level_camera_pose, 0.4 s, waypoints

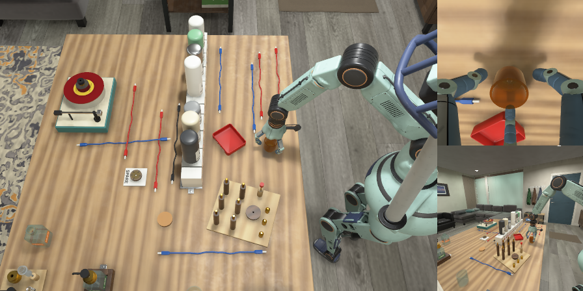R 212 1417 834, 0 100 1, -52 1 -86, 78, tips 0 -47 147, 40 23 147, -40 24 147. Base. Camera 1469, 0 87 50, 100 0 0
R553854458500600501448501414078t500500500i500500500m500500500 B500500500

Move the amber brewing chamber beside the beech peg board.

R553854458500600501448501414062t500509500i492496500m508496500
